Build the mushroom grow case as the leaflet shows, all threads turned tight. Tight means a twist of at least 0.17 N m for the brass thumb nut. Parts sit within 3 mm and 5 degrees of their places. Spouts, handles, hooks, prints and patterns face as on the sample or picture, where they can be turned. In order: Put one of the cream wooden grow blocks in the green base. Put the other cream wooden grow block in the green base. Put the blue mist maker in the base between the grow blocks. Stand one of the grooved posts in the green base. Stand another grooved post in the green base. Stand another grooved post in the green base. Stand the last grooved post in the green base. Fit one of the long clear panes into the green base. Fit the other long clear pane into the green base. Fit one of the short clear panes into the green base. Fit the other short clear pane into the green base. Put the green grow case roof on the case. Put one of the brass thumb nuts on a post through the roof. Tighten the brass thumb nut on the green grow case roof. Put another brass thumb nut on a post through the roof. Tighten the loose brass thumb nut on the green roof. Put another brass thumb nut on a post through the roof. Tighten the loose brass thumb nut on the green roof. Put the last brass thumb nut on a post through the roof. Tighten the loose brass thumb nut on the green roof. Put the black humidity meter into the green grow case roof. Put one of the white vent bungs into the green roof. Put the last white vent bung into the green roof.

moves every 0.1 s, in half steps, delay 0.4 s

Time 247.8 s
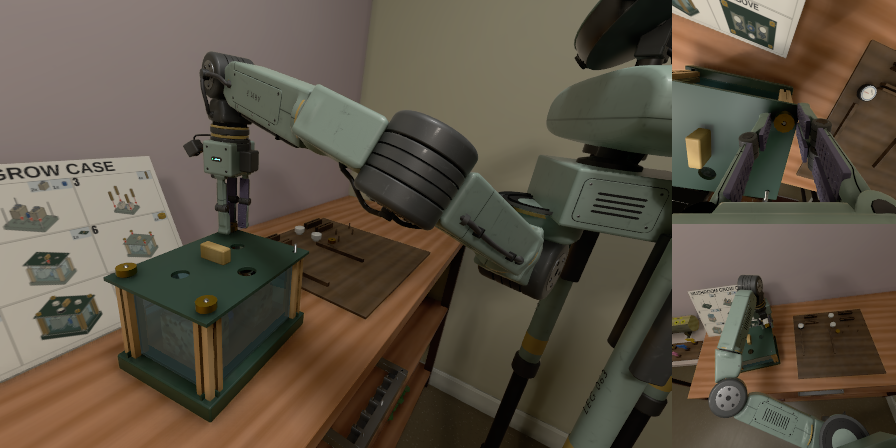C520 R454556390500600500502500600031e519515331

R500500500500394500500e500504498
R502498500500396500500
R500500500500398500500e502498500
R500500500500396500500e498504500
R500502502500406500500
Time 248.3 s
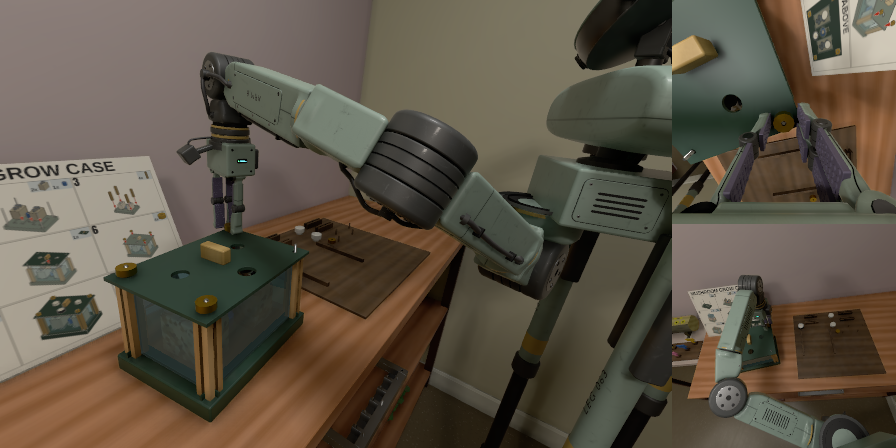C520 R454556390500600500418500558031e519515331

R500500500500418500484
R500498500500446500500
R500500500502476500500
R500500500500498500500
R500500500500520500500
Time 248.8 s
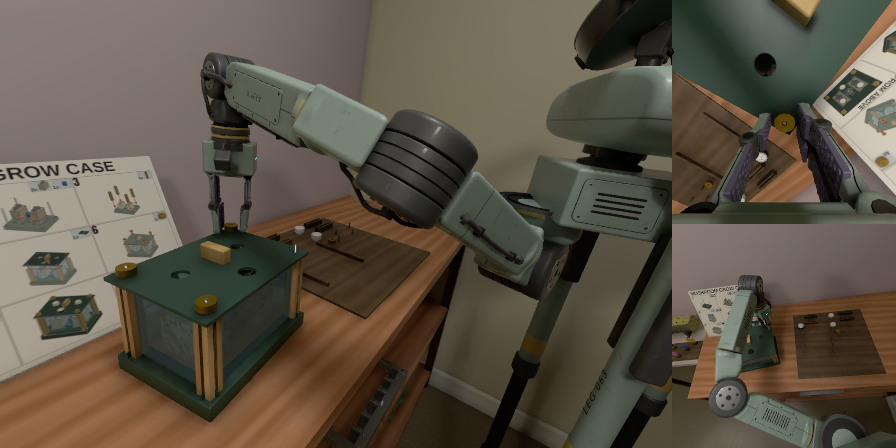C520 R454556390500600500403500478031e520514331

R500500500500552500500
R500500500500578500500
R500500500500596500500
R500500500500602500500
R500500500500606500500
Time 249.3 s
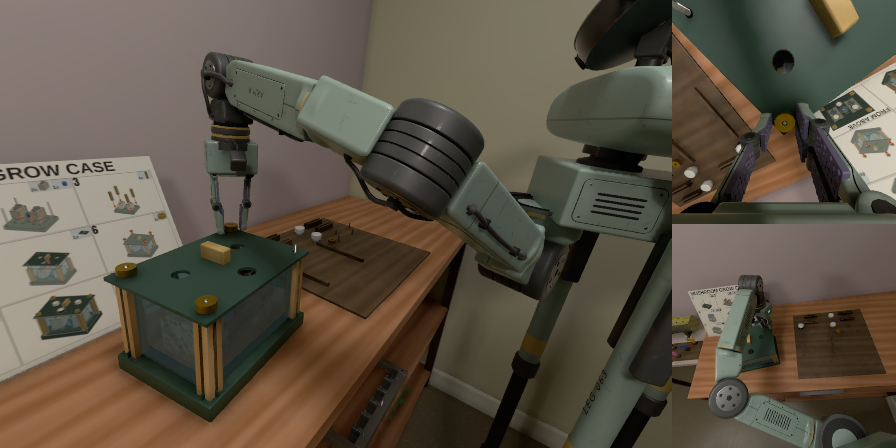C520 R454556390500600500408500460026e521512332

R500500500500606500504e485530497
R498500500500604500500
R498500500500604500500
R498500500500606500500
R498500500500606500500
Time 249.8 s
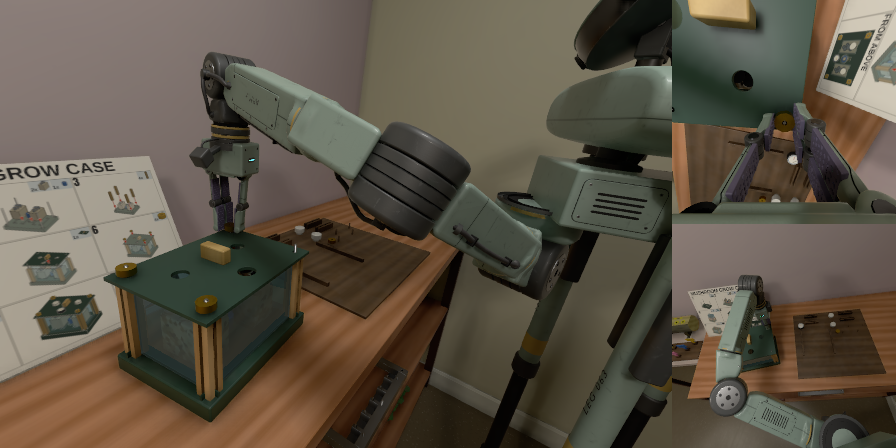C520 R454556390500600500410500543022e518518330

R498500500500604500500e500498502
R498500500500604500500
R498500500500604500500
R498500502500602500500e502492502
R498500502500604500500
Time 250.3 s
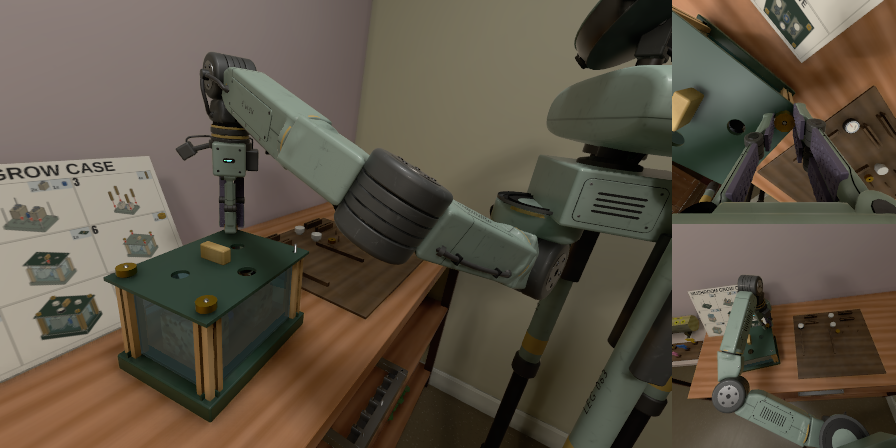C520 R454556390500600500494500600022e515524330

R498500502500604500500
R498500502500606500500e500498500
R498500502500604500500e504488501
R498500502500604500500
R500500502500606500500e498506500
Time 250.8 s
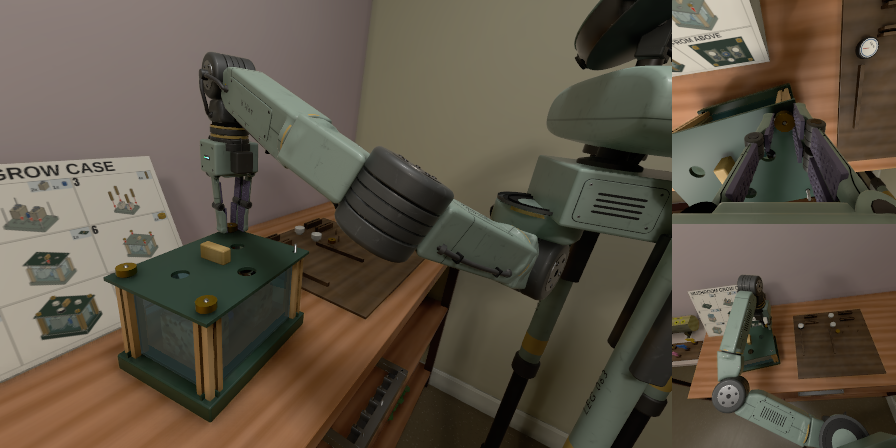C520 R454556390500600500573500569022e515524330

R501500504500604500500e504492499
R501500504500604500500
R500500502500604500500
R500500502500606500500e502496500
R500500502500604500500
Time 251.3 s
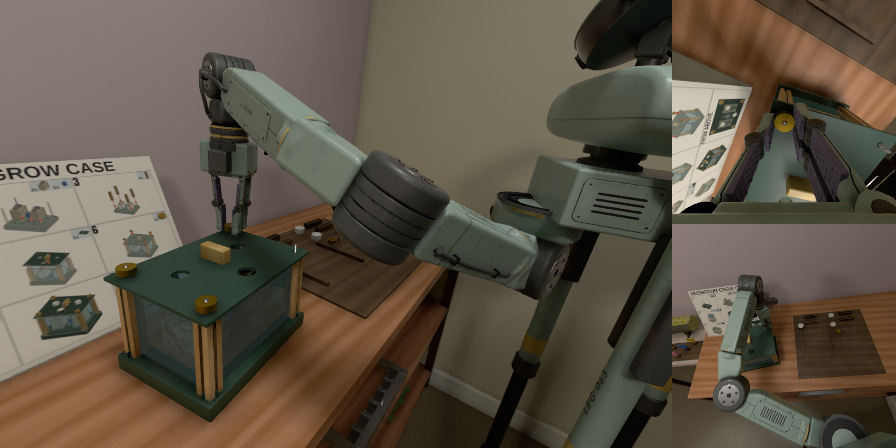C520 R454556390500600500595500468022e515524330

R500500502500602500500e498504500
R502500502500604500500e502496500
R502500502500604500500e504492499
R502500502500606500500
R502500500500598498500
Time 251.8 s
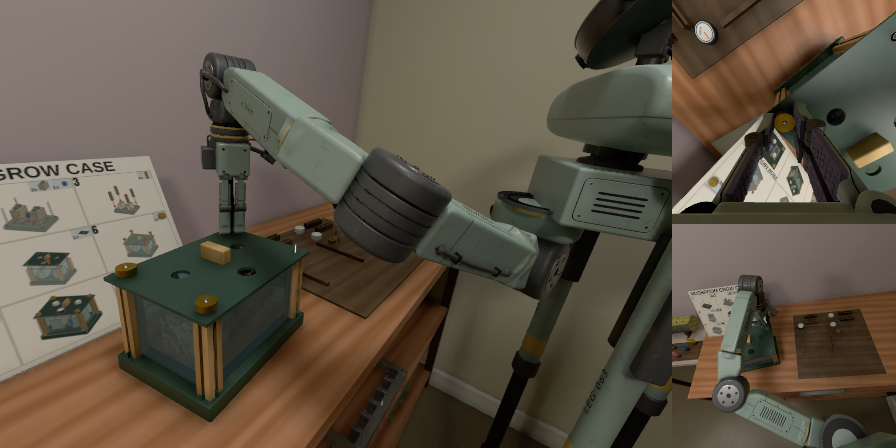C520 R454556390500600500536500407022e515524330

R500500500500560498500
R500500500500522500500
hold
hold
R500500500500494500510
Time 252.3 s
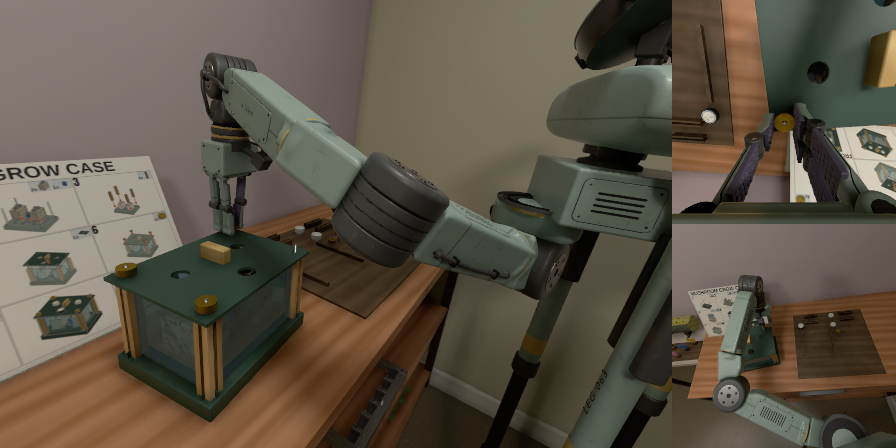C520 R454556390500600500445500417022e514526330

R500500500500482500509
R500500500500448500500
R500500500500414500500
R500500500500398500500
R500500500500396500500e512474499
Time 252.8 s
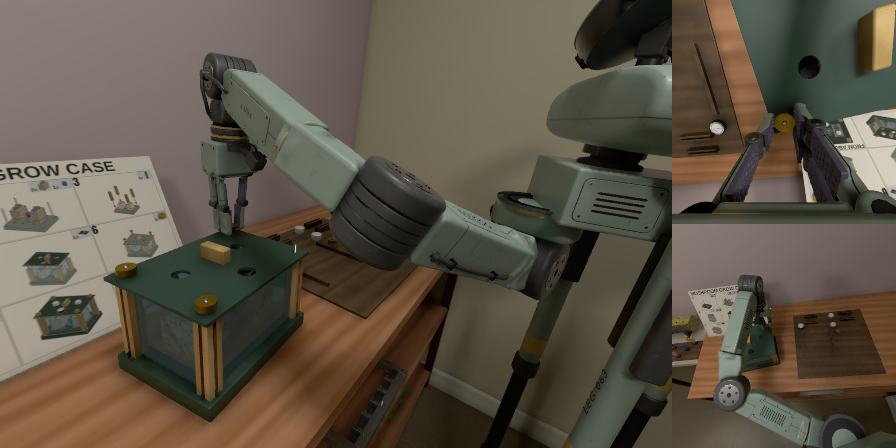C520 R454556390500600500440500420024e514526330

R500500500500396500500
R500500500500394500500
R498500500500394500500
R500500498500394500500
R500498500500396502500
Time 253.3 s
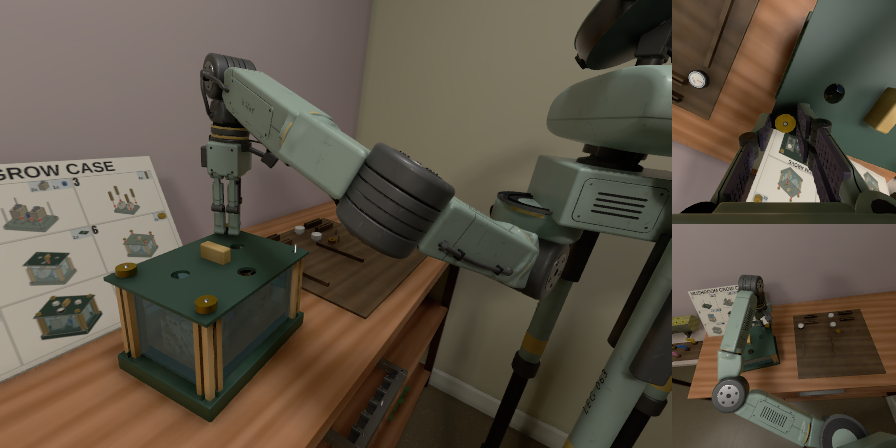C520 R454556390500600500507500400031e516522330

R500500500500396502500e508486500
R500500500502396500500e504496499
R500500498502394500500e502498500
R500500498500396500500e498504498
R500500500500396500500
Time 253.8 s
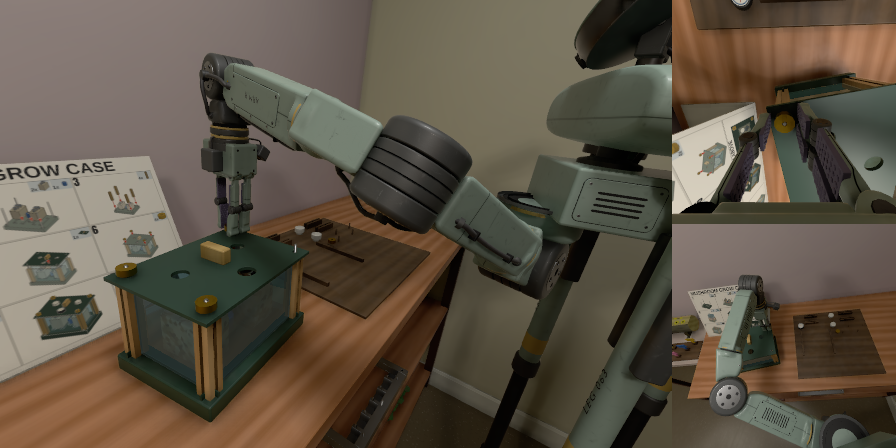C520 R454556390500600499587500451031e519515331

R500500500500396500500e500500500
R502500498500396500500e500504498
R500500500500396500500e502498500
R500500500500394500500e498502500
R500500500500396500500
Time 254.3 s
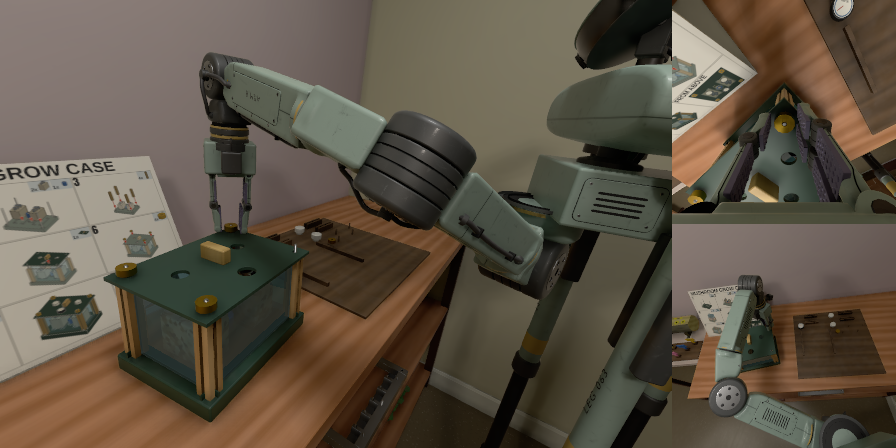C520 R454556390500600500589500545031e519514331

R500500500500396500500e498506498
R502500500500396500500
R502500500500394500500e502496500
R500500500500394500500e498504500
R500500500500394500500
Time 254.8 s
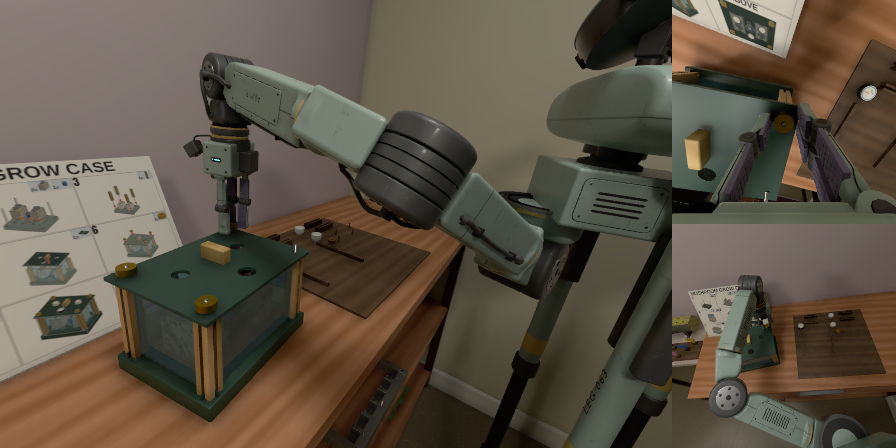C520 R454556390500600500513500599031e520514331

R500500500500396500500e498504500
R500498500500394500500
R500502502500396500500e500496502
R500500500500398500500e498504498
R500500502500406500500
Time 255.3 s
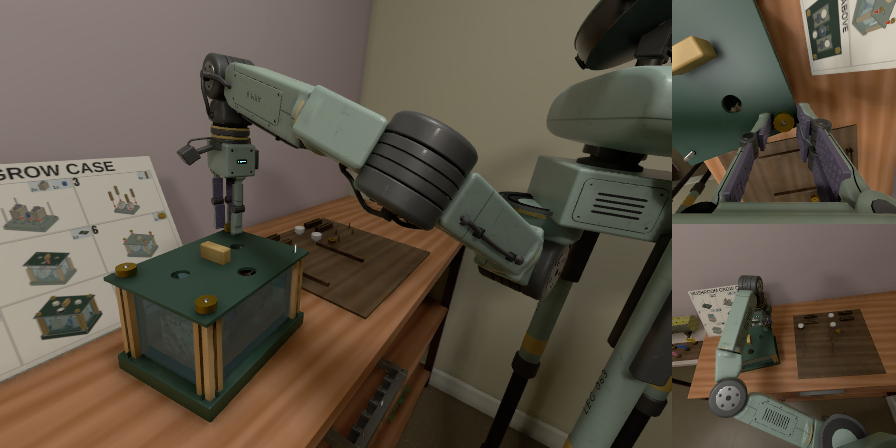C520 R454556390500600500425500567031e520514331

R500500500500418500485
R500500500500446500500
R500500500500474500500
R500500500500498500500
R500500500500520500500e495512497
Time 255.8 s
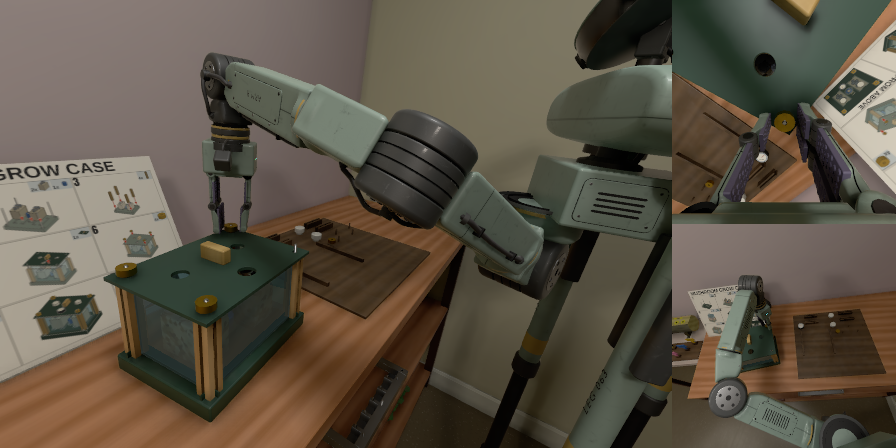C520 R454556390500600500402500478031e520514331

R500500500500552500500
R500500500500580500494
R500500500500596500500
R500500500500602500500
R500500500500602500500
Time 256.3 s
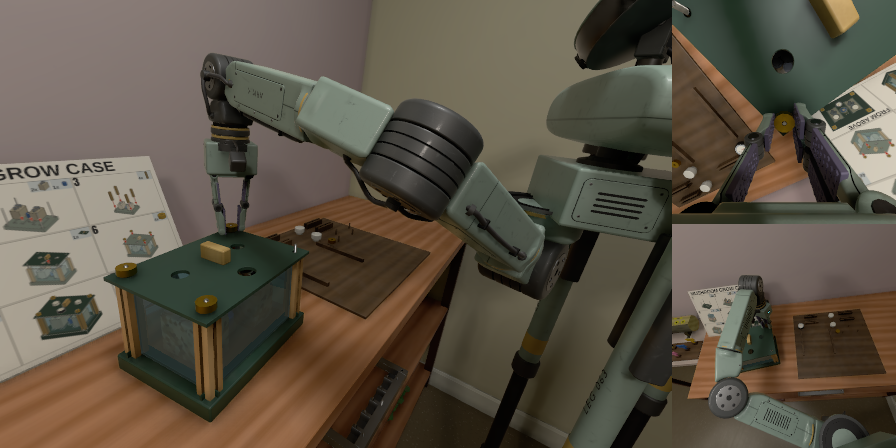C520 R454556390500600500406500465022e520514331

R500500500500606500500
R500500500500604500500
R500500500500602500500
R498500500500604500500
R498500500500606500500e494510501
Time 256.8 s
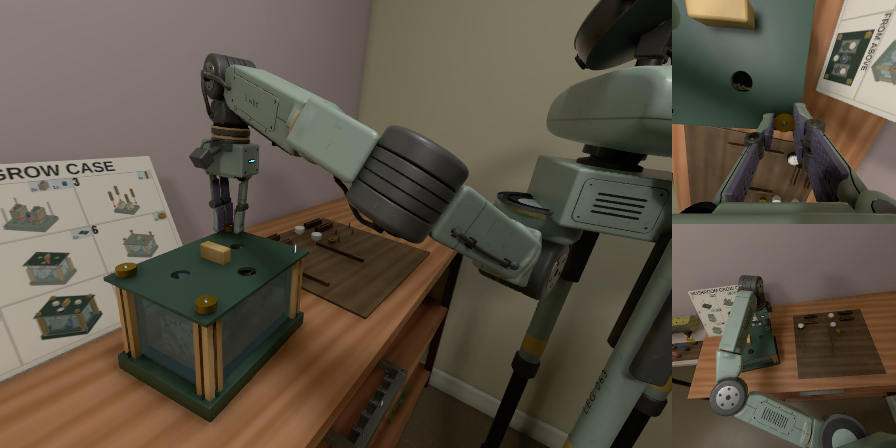C520 R454556390500600500415500552022e517520330

R498500500500606500500e498500502
R498500500500604500500
R498500500500604500500
R498500500498604500500e500492502
R498500502498604500500
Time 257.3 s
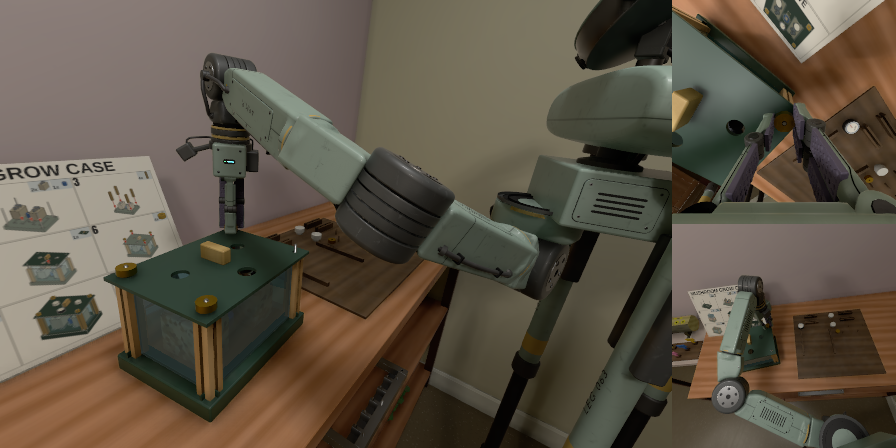C520 R454556390500600500485500599022e515524330

R498500502500604500500
R498500502500606500500e502494502
R498500502500604500500
R498500502500604500500
R498500502500604500500e500498502
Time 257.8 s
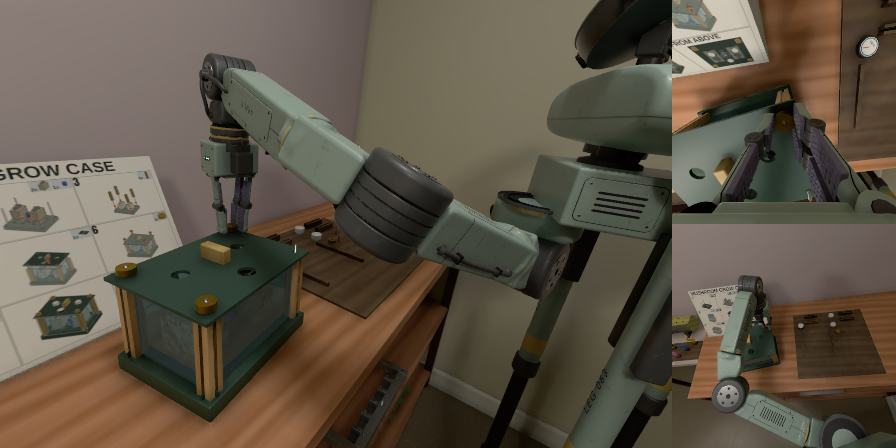C520 R454556390500600500579500561022e514525330

R500500502500606500500e504488501
R500500502500606500500
R500500502500606500500e496506501
R500500502500606500500e502492502
R500500502500604500500
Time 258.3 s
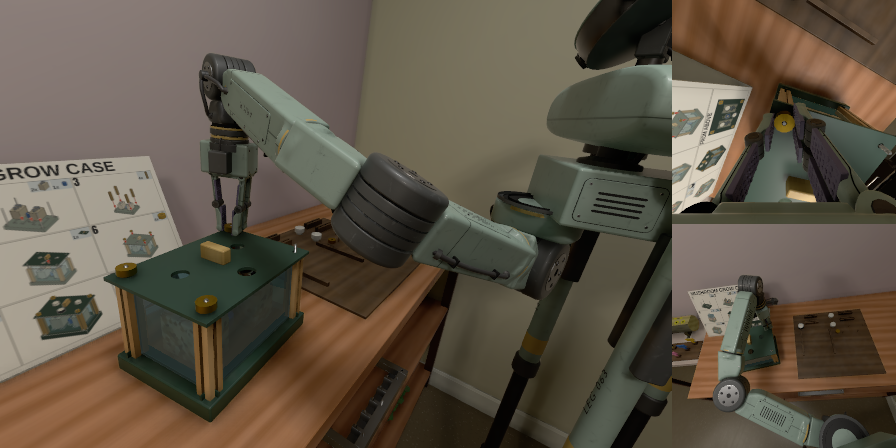C520 R454556390500600500595500469022e515524330

R500500502500604500500
R500500502500604500500e502494500
R500500502500606500500
R502500502500604500500e498504500
R502500502500598500500
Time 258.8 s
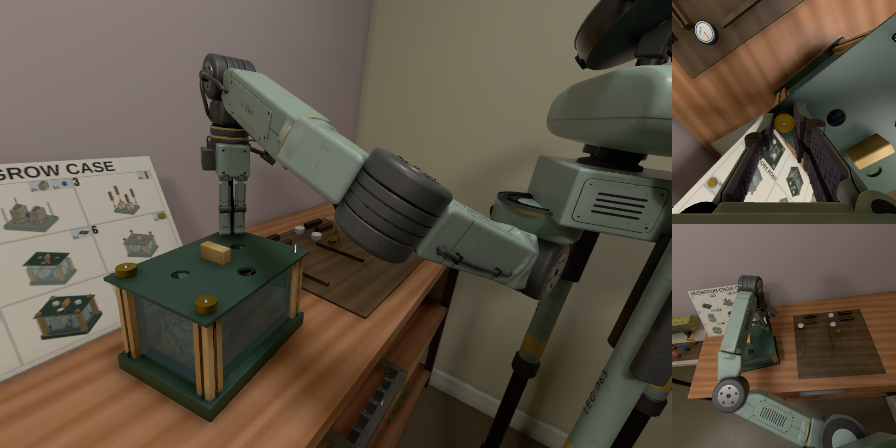C520 R454557390500600500537500407022e515524330

R502500502500562500500
R500500502500522500500
hold
hold
R500500502500494500510
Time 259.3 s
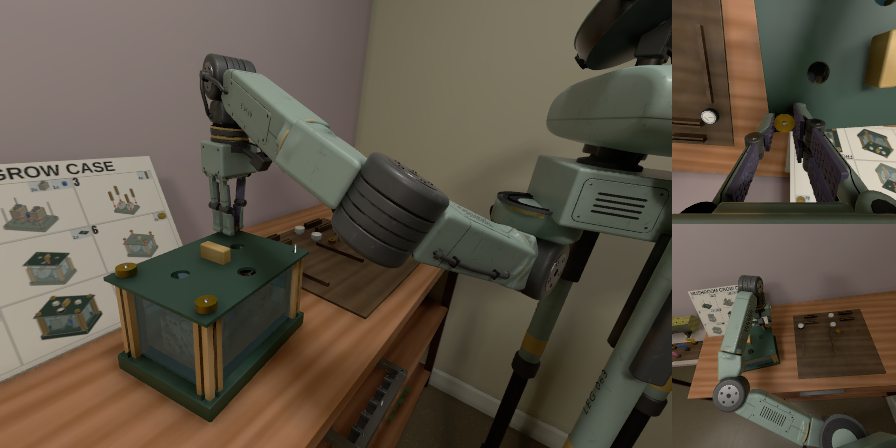C520 R454557390500600500445500417022e514526330

R500500502500482500509
R500500500500444500500
R500500498500408500500
R500498498500392500500
R500498500500388500500
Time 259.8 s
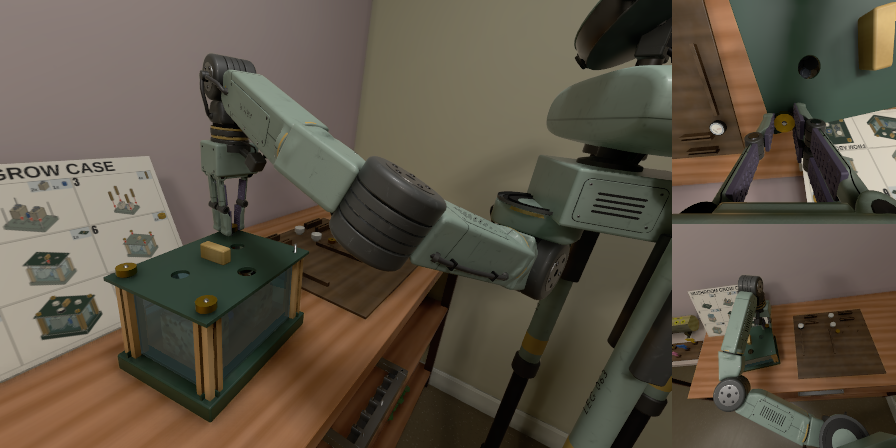C520 R454557390500600500439500421025e514526330

R500500500500390500500
R500500500500388500500
R498500498500388500500
R500500500500390500500e515470503
R500500500500388500500
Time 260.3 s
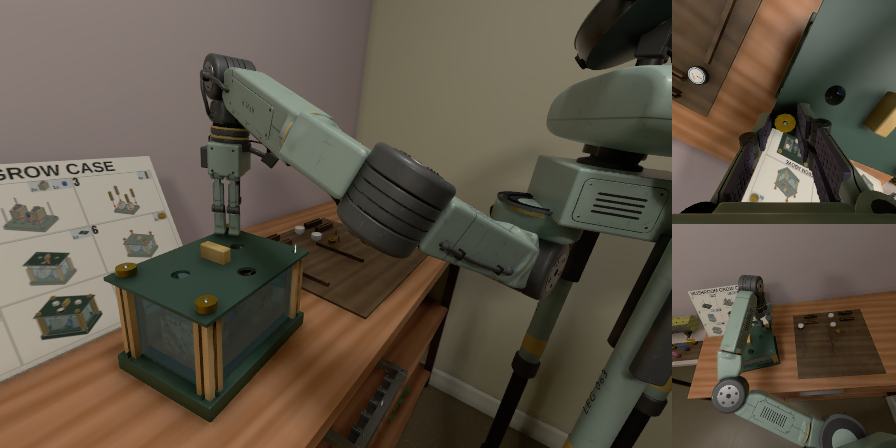C520 R454556390500600500522500402031e516521330

R500500500500390500500e506492499
R500500498500388502500
R500500498500388502500e500502498
R500498500500386500500e500504498
R500500500502388500500e500500500
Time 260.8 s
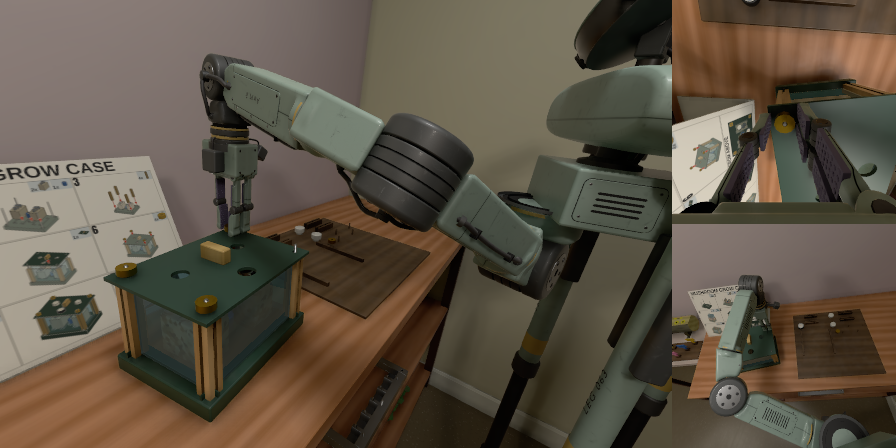C520 R454556390500600500595500469031e519515331

R500502500500388500500e502502498
R502500498500388500500
R500500500500388500500e498504498
R500500500500388500500
R500500500500390500500e500502500
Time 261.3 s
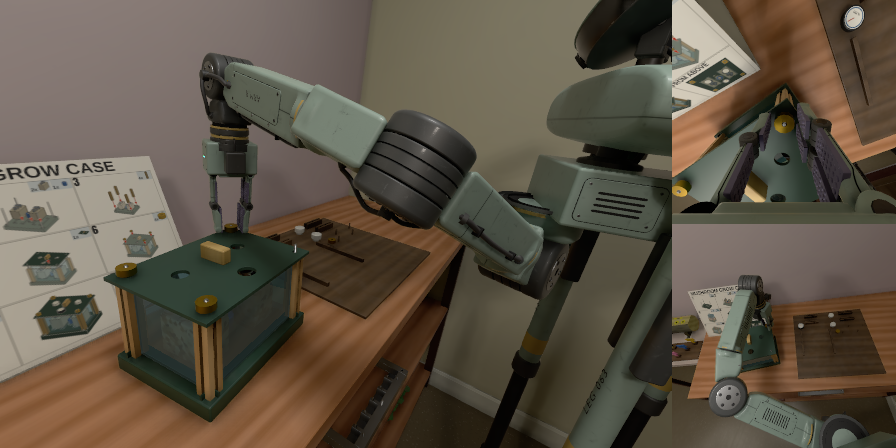C520 R454557390500600500575500566031e519515331

R502498500500388500500e498504500
R500500500500390500500e502498500
R500500500500388500500e500500500
R500500500500390500500
R500500500500390500500e500504498
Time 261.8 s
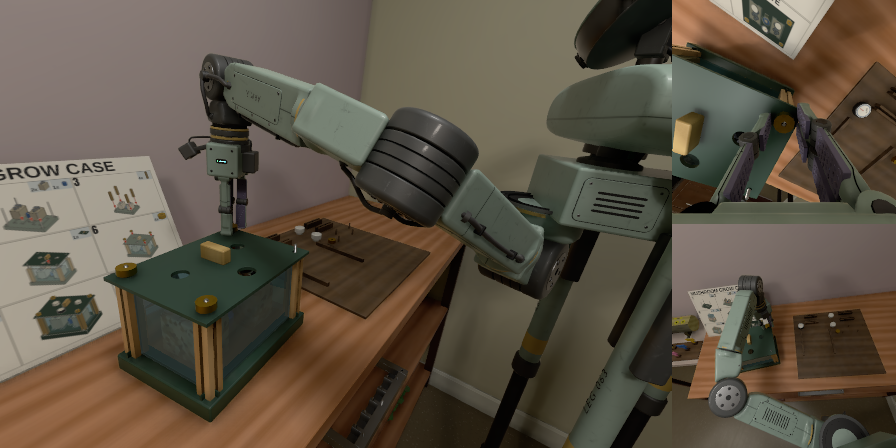C520 R454556390500600500481500598031e519515331

R500500500500400500500e498506498
R500502502500416500479
R500500500500446500500
R500498500500474500500
R500500500500490500500
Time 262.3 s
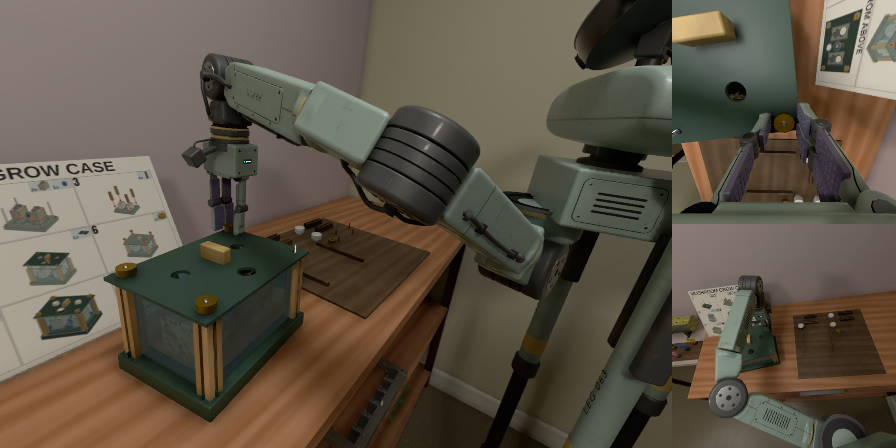C520 R454556390500600500406500535031e519515331

hold
hold
R500500500500510500500
R500500500500524500500
R500500500500552500500
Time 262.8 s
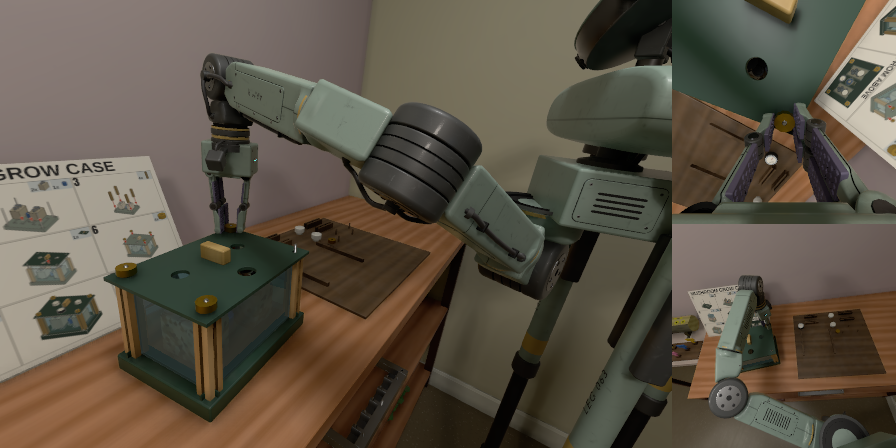C520 R454556390500600500400500500022e520513331

R500500500500578500500
R500500500500598500500
R500500500500606500500
R498500500500610500500
R498500500500612500500
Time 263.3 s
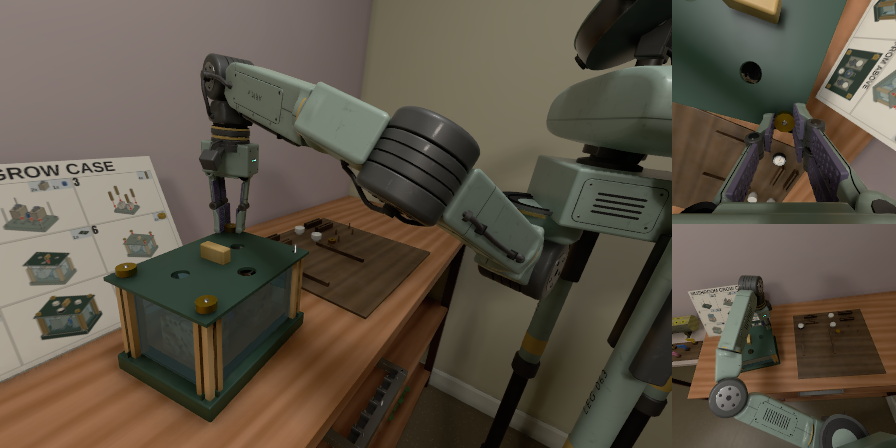C520 R454556390500600500402500520022e520514331

R498500500500612500500
R498500500500610500500
R498500500500608500500
R498500500500612500500e497502503
R498500502500612500500
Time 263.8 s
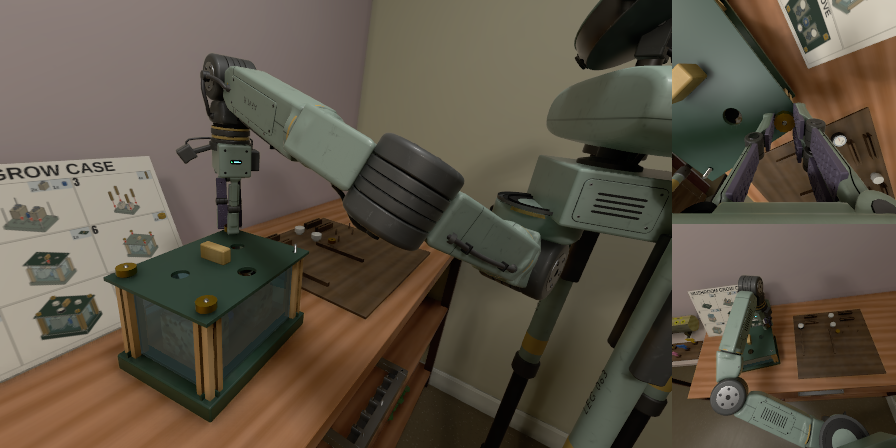C520 R454557390500600500472500596022e516522330

R498500502500610500500e497504503
R498500502500612500500e502492502
R498500502500610500500
R498500502500610500500
R498500502500612500500e500496502
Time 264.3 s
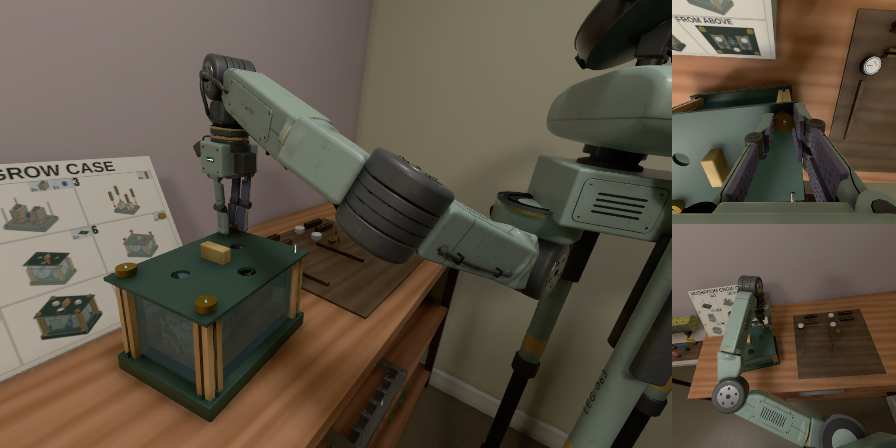C520 R454557390500600500559500581022e515524330

R500500502500610500500
R500500502500610500500
R501500504500610500500e502492502
R500500502500610500500
R500500502500610500500e498504500
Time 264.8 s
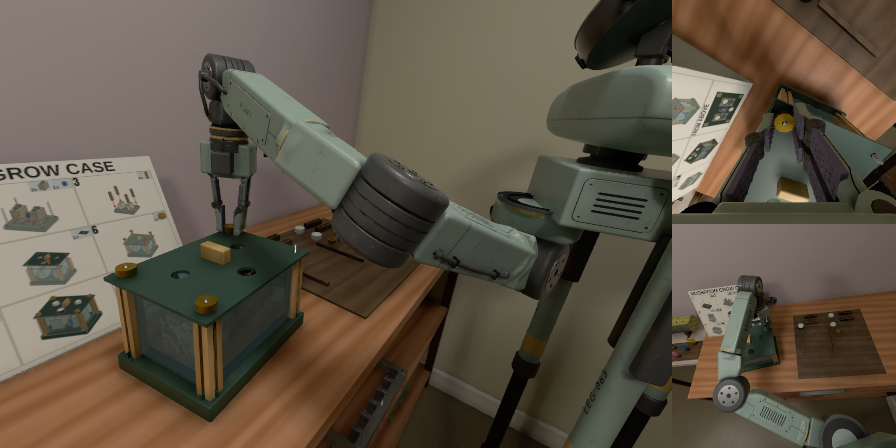C520 R454557390500600500599500490022e515524330

R500500502500612500500e504492499
R502500502500610500500
R502500502500608500500
R502500502500612500500
R502500500500604500500
